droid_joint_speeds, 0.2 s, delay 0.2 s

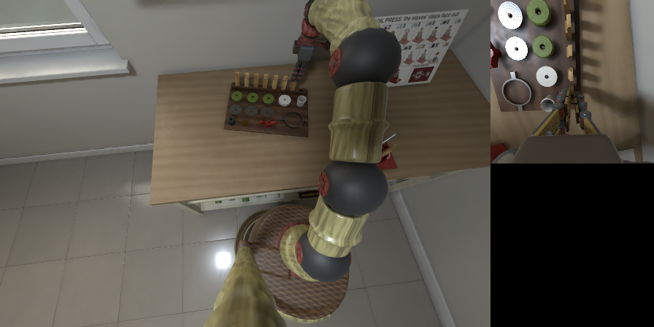R joints -10 37 17 61 0 65 -87, 757 133 108, 0 0 -100, 99 12 0, 6. Torso joints 174. Base. Camera 35 206 779, 35 8 -93, 23 -97 0

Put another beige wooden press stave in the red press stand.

[0.01, -0.06, -0.06, -0.02, 0.00, 0.15, 0.10, 1.00, 0.000, 0.000, 0.000, 0.00]
